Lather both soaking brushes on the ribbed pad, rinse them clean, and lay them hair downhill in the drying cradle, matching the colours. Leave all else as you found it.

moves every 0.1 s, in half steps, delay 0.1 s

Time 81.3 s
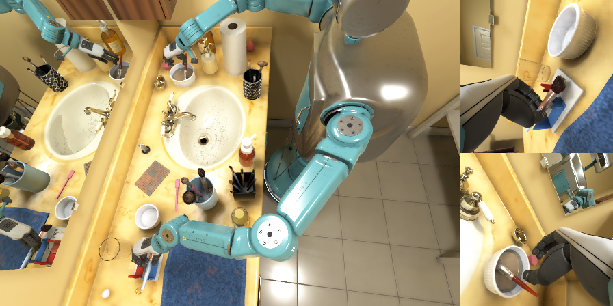C565 R429684451500594534400498504038t515521624i521574625m505574625e516629471 L418701245486583446599511491009t515466624i522442625m504442625e516637258

R511536562507510487500
R505526531504504493500
hold
R500500500
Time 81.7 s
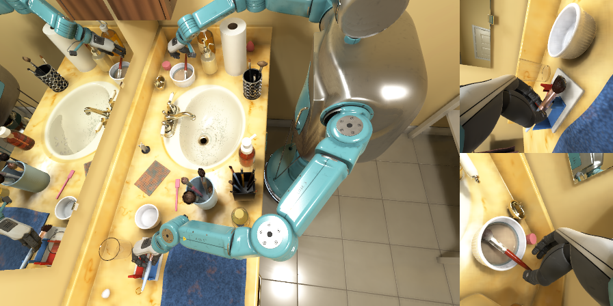C565 R431690466512591539401508511038t515521624i521574625m505574625e516631472 L418701245486583446599511491009t515466624i522442625m504442625e516637258

R500500500
hold
Re497486497
Re496470493
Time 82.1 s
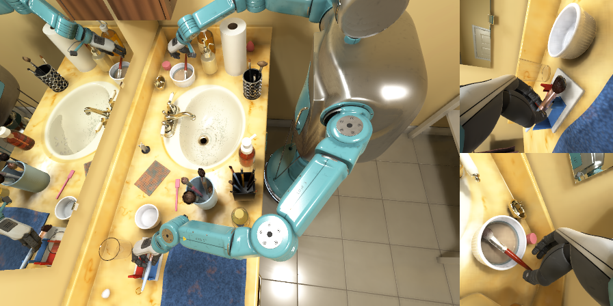C565 R431690466512591539401508511038t515521624i521574625m505574625e516631472 L418701245486583446599511491009t515466624i522442625m504442625e516637258

Re493464490
Re494464489
Re497464489
Re494468486 L500500500
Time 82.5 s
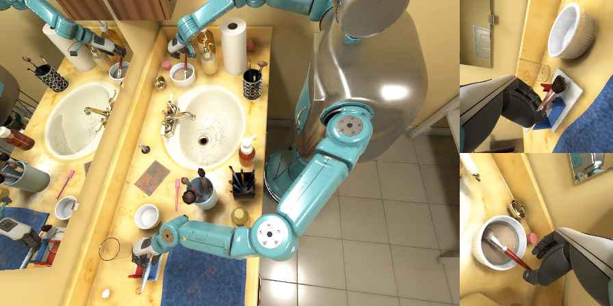C565 R431690466512591539401508511038t515521624i521574625m505574625e515624470 L418701245486583446599511491009t516466624i522442625m504442625e516637258

Re494468483
hold
hold
hold
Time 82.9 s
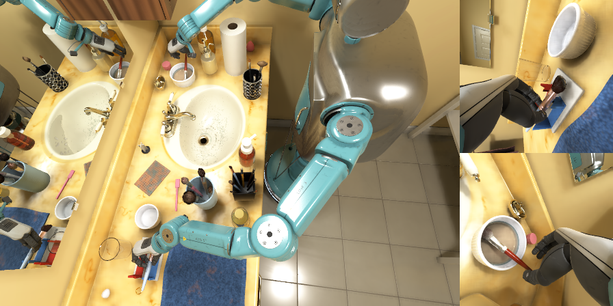C565 R431689466512591539401508511038t515521624i521574625m505574625e514618467 L418701245486583446599511491009t516466624i522442625m504442625e516637258

hold
Rt500504500i500497500m500497500 L500502500
Rt500510500i500491500m500491500
Rt500502500i500499500m499500500
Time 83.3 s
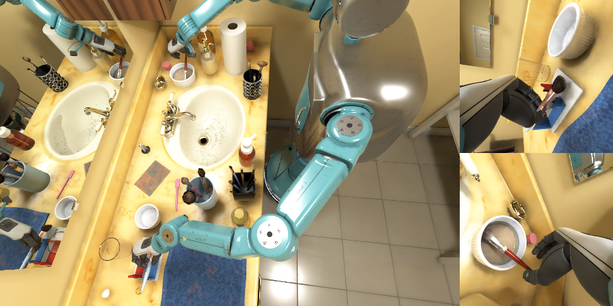C565 R431690466512591539401508511037t515521624i521573625m505573625e514618467 L418701245486583446599511491009t516466624i522442625m504442625e516637258

Rt500507499i500496500m500499500 L500502500
Rt500503500i500497500m500497500
Rm500496500
Rt500502500i500496500m500496500
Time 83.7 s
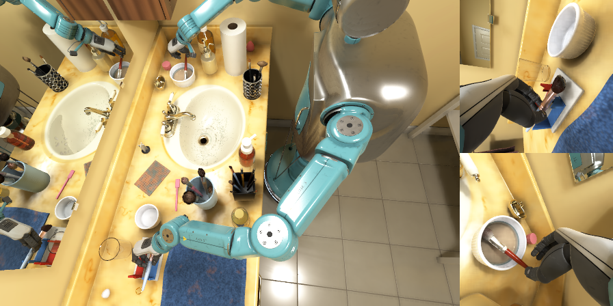C565 R431690466512591539401508511024t515529624i521567625m504569625e514618467 L418701245486583446599511491009t515466624i522442625m504442625e516637258

Rt500499500i500499500
Rt500506498i500496499
Rt500501500i500498500m500498500
R500504500t500503500i500498500m500499500 Lt502491498i499506498m500501500
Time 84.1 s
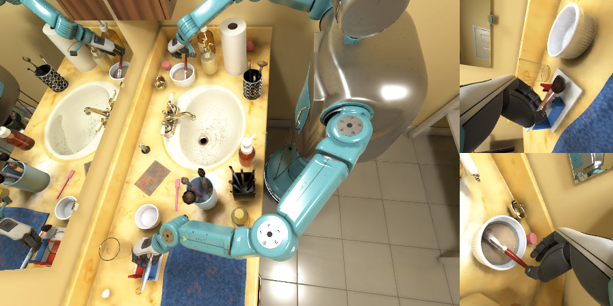C565 R431690466512591539401508511019t515530624i521564625m504565625e514618467 L418701245486583446599511491009t515466624i522442625m504442625e516637258

R500510503503496500500t501508498i500495499m500497499 Lt501500500i500501500m500501500
R500518506503494500500t500499500i501500500m499500500 Lt500501500i500499500m500499500
R500520508t500504499i500497499m500498500 Lt500501500i500498500m500498500
R501520510t499495502i500503501m500499501e503518509 Lt500501500i500498500m500497500
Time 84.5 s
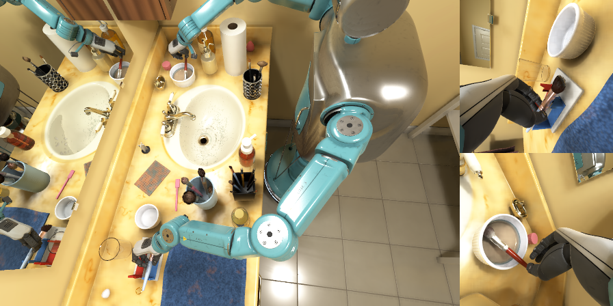C565 R431692466511591540401508509010t516536623i521560624m504563625e514619467 L418701245486583446599511491012t515469625i522441625m504442625e516637258

R503518509e503522511 Lt500502500i500497500m500497500
R503518509e503520509 Lt500503500i500497500m500496500
R501514507t500498500e504514507
R501508504e503510506
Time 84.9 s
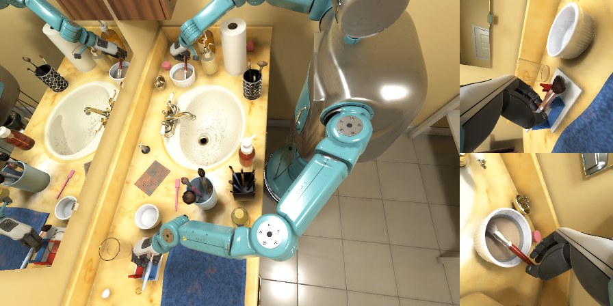C565 R432696468511591540401508508015t515532625i521562625m504562625e515623469 L418701245486583446599511491018t515471625i521438625m504438625e516637259

Li500499500m500498500
Li500499500
L500500500i500498500
hold
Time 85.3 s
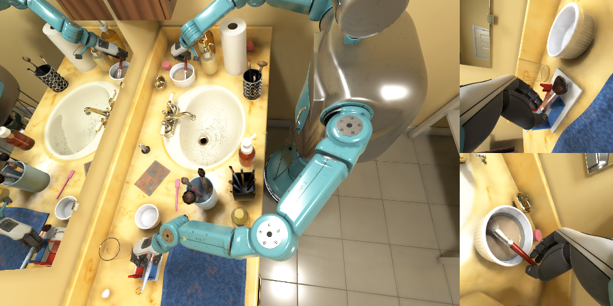C565 R432697469511591540401508508016t515531624i521562625m504562625e515624470 L418701245486583446599511491021t515472625i521437625m504436625e516637258

hold
Rt500505500i500495500m500495500
hold
Ri500495500m500494500
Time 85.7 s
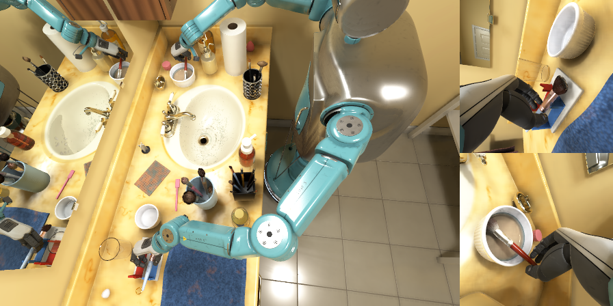C565 R432697469511591540401508508015t515532624i521562625m504561626e515624470 L418701245486583446599511491022t515472625i521435625m504435625e516637259

Rt500504500i500495500m500494500
Rt500499500i500499500m500494500
Rt500501499i500498499m500499499
Rt501509497i500495498m500498498
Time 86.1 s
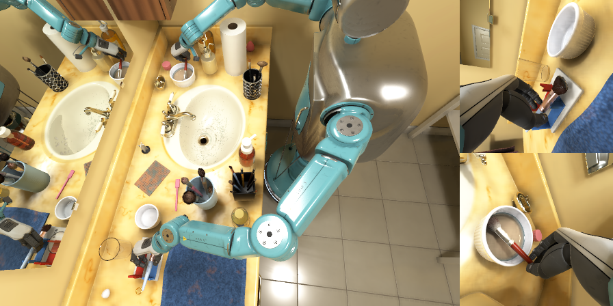C565 R432697469511591540401508508006t515534625i521557626m504555626e515624470 L418701245486583446599511491022t515472625i521435625m504435625e516637259

Rt501517495i499491497m500498498
Rt502520493i499489495m500495497
Rt502518493
Rt502517494i499488496m501493497
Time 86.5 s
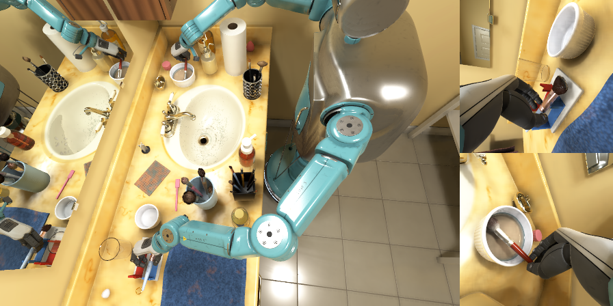C565 R432697469511591540401508508004t515537624i521556625m504555625e515624470 L418701245486583446599511491022t515472625i521435625m504435625e516637259

Ri499488496
hold
hold
hold
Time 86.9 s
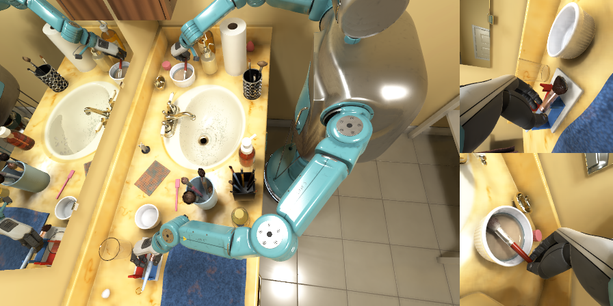C565 R432697469511591540401508508003t515537624i520556625m504555625e515624470 L418701245486583446599511491022t515472625i521435625m504435625e516637259

hold
hold
hold
R499476507501502501500 L500476517501502499500t500503500i500497501m500497500
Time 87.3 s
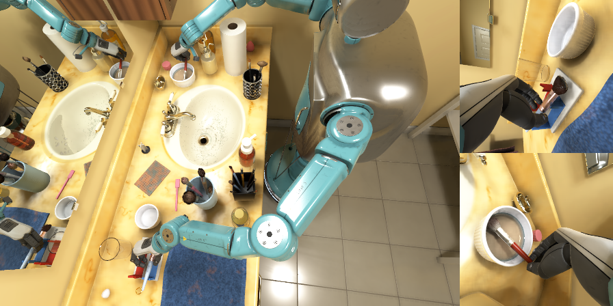C565 R432697469511591540401508508003t515537624i520556625m505555625e515624470 L418701245486583446599511491022t515472625i521435625m504435625e516637259

R496450513503502503500 L500450534503506497500
R494430511504498507500 L497430548509516494500i500497500m500497500
R497428500501492510500 L493426558517526489500
R509430469496478516500 L487424569523536483500
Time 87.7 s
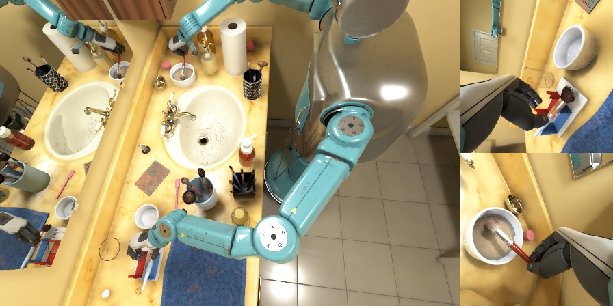C565 R431688471508590542401505509003t515537624i520556625m505555625e517620472 L418692251485585449599509486027t515475625i521432626m504432625e517634257

R522442431491464520500e541454547 L487426581526546478500
R527460403487456518500e534466537 L495432595526556478500
R525478388487454513500e521484521 L506446606521562482500
R516488383489454506500e504498504 L523470612513564485500
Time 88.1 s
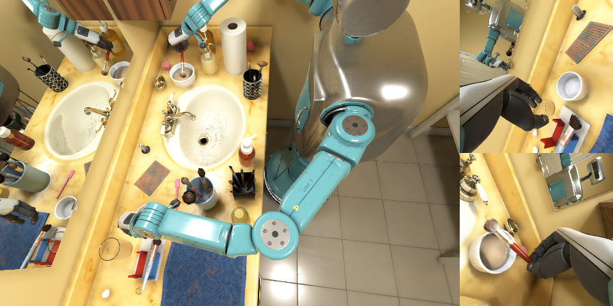C565 R434675458487592537401492486003t515537624i520556625m505555625e524611480 L416677269485594470590501456028t515475625i522432625m504432625e514628259

R509490381490456501500e492494486 L540486618504564490500
R505492380490458499500e479494470 L556504616499564496500
R499488380492460497500 L562512614497562500500
R498492381493460496500 L567520608497560503500
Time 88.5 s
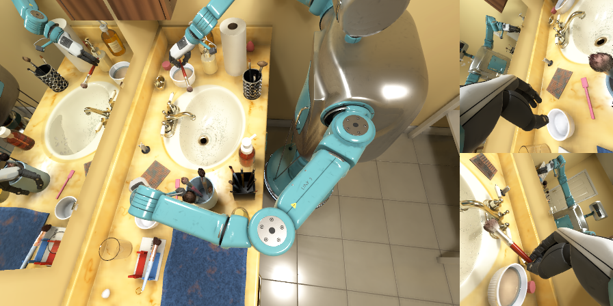C565 R436673432475594523411488456003t515537624i520556625m505555625e522610478 L423673294480597483560498420028t515475625i522432625m504432625e513627261

R496492380493460496500 L569518609499560504500e501506499
R499494380492460497500 L569514609501560504500e494504506
R502494380492458497500 L566504609507560501500
R504496381490456499500 L559490608513560496500
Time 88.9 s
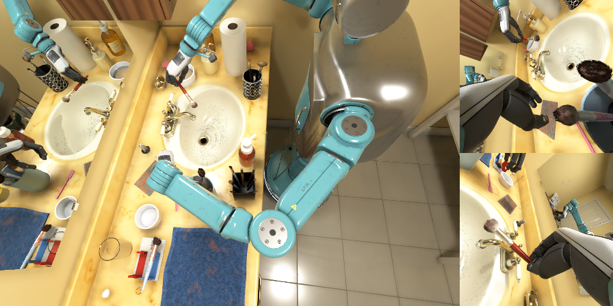C565 R436671406473596511428487432003t515537624i520556625m505555625e516611467 L436676317471595492520498402028t515475625i522432625m504432625e513629260

R505500383489456500500 L550476608520560492500
R508502385487456501500 L536460605527558485500
R511502388487456504500e479554439 L526456598530554479500e444510572
R509504407487462504500e485548445 L516468582528544480500e450510572
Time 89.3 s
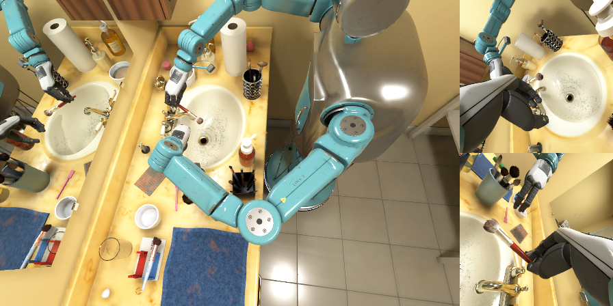C565 R437671380473596495452482414003t515537624i520556625m505555625e510620455 L447671341478596517477512403028t515475625i522432625m504432625e505632268

R509504429490470504500 L508484562521532485500
R507504462494484503500t501517494i500488495 L503496534513516490500
R501500487497494503500
L500500500
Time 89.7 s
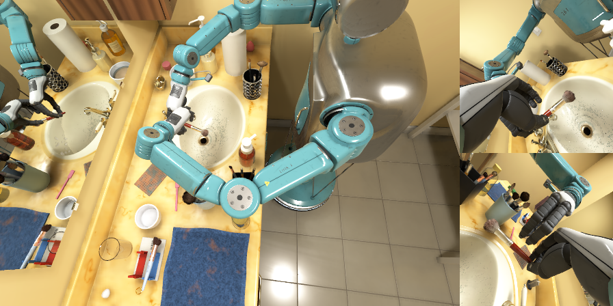C565 R439672364473595482472475407003t515537624i520556625m505555625e507628445 L450666355496593535457530415028t515475625i522432625m504432625e497634281

hold
hold
hold
hold
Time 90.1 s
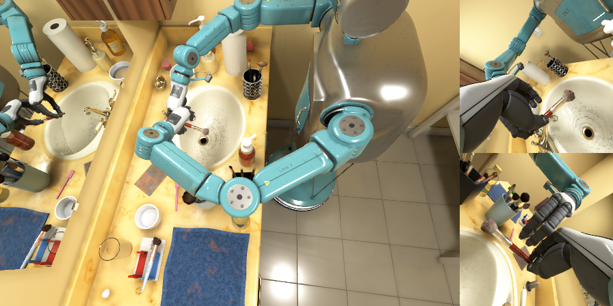C565 R439672364473594481473474407003t515536624i521555625m505555625e507629445 L450666356496593536457531415028t515475625i522432625m504432625e497634281

L500500497
hold
hold
hold
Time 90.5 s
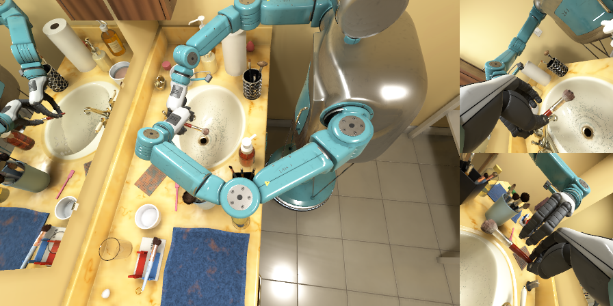C565 R439672364473594481473474407003t515536624i521555625m505555625e507629445 L450666355496593536457530415028t515475625i522432625m504432625e497634281

L503508506500492503500t500497500m500501500
L503518511500486503500t500493499i499503500m500502500
L503524511501490501500t500498500i499500500m500501500
L500528511t500501500i500501500
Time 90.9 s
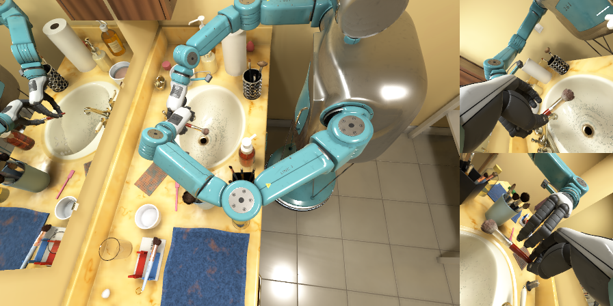C565 R439672364473594481473474407003t515536624i521555625m505555625e507629445 L450668356493593535461530413025t515472624i521432625m504432625e498635279

L499526510
L497520508
L499516507
L500512506
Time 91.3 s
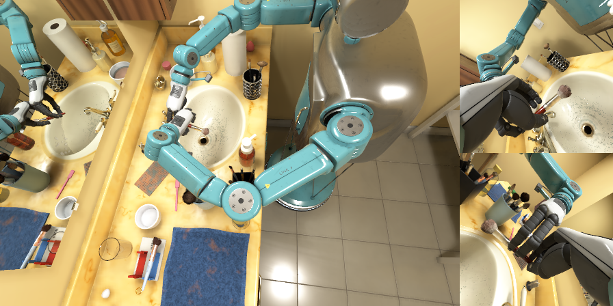C565 R439672364473594482473474407003t515536624i521555625m505555625e507629445 L450673358492593536463530412025t515473624i521433625m504433625e498638280

hold
L500502500
hold
hold
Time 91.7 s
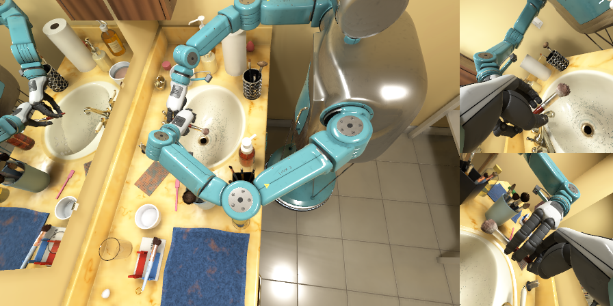C565 R439672364473594481473474407003t515536624i521555625m505555625e507629445 L450675359492593536462530412025t515473624i521433625m504433625e498639280

Lt500495500i500504500m500505500
hold
Lt500495500i500504500m500505500
Lt500496500i500505500m500506500
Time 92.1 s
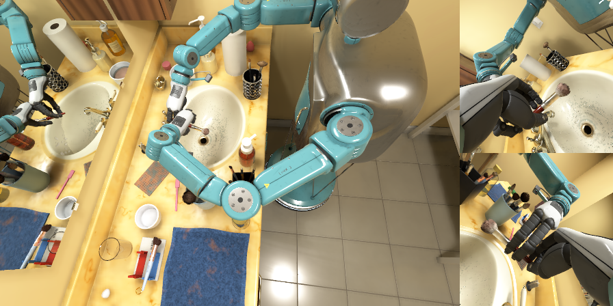C565 R439672364473594481473474407003t515536624i521555625m505555625e507629445 L450675359492593536462530412019t515470624i521436625m504436626e498639280

Lt500496500m500505500
Lt500496500i500505500m500506500
Lt500499500i500505500m500501499
Lt500501500i500503500
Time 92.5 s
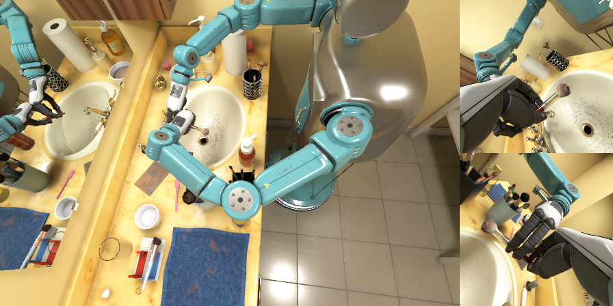C565 R439672364473594481473474407003t515536624i521555625m505555625e507629445 L450675359492593536462530412011t515466625i521440625m504441626e498639280

Lt501492497i500503498m500504498
Lt501484495i499506497m500506498
Lt502479493i499510496m500507498
Lt502481493m500507497
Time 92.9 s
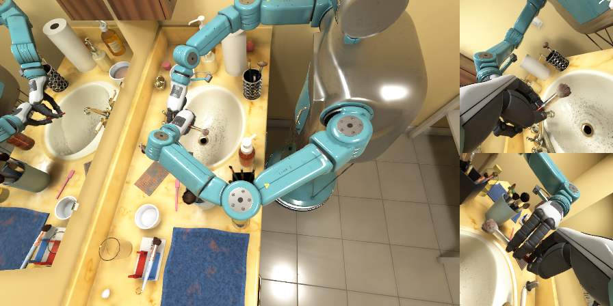C565 R439672364473594481473474407003t515537624i521555625m505555625e507629445 L450675359492593536462530412009t515465624i521442625m504442625e498639280

Lm501508497
Lt502483494i499511496
Rt502518493i499490496m500494497
hold
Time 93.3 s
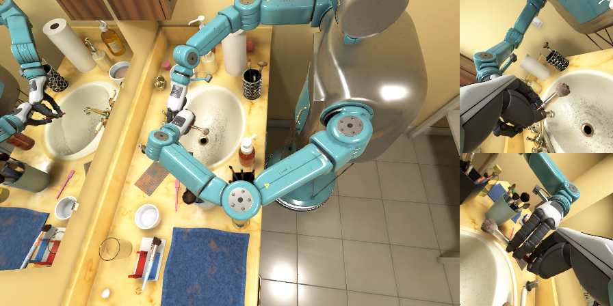C565 R439672364473594481473474407003t515536624i521555625m505555625e507629445 L450675359492593536462530412007t515464624i521442625m504442626e498639280

hold
Rt501509497i500495498m500497499
Rt500499500i501500500m501500500
Rt500499500i500501500m500501500
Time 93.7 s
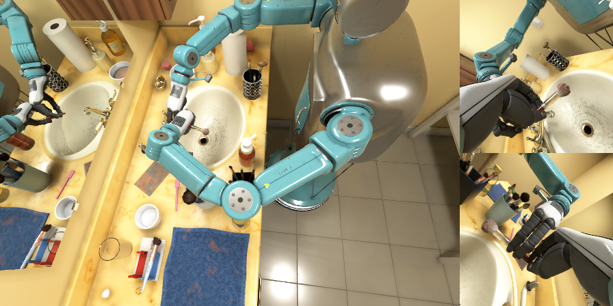C565 R439672364473594482473474407004t515537624i521556625m504555626e507629445 L450675359492593536462530412007t515464624i521442625m505442626e498639280

Rt500499500i500501500m500502500
Rt500498500i499502500m500502500
Rt500497500i500502500m500503500
Rt500494500i500506500m500507500
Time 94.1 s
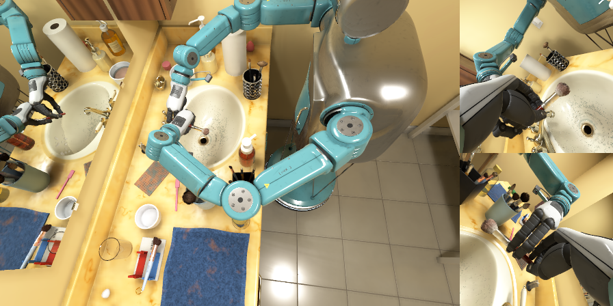C565 R439672364473594481473474407008t515534624i521558626m504557626e507629445 L450675359492593536462530412007t516464624i520442625m505442626e498639280

Rt500496500
hold
Ri500502500
hold
